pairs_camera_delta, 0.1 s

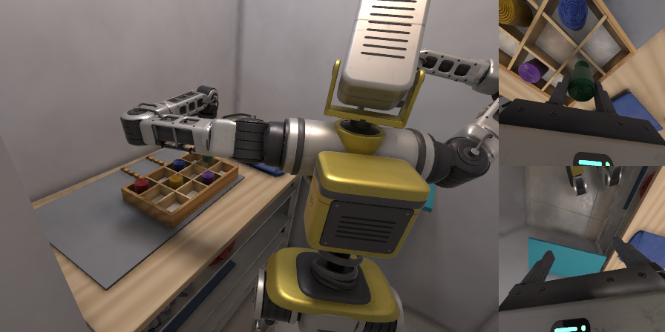R 391 -120 804, -7 86 51, -99 -11 5, 110. L -160 -61 996, -8 86 51, 2 -51 86, 44. Base. Camera 582, 7 -86 -51

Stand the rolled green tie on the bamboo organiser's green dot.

R: position x=+0 y=+0 z=+0 | L: position x=-1 y=+4 z=+2 grip=-8
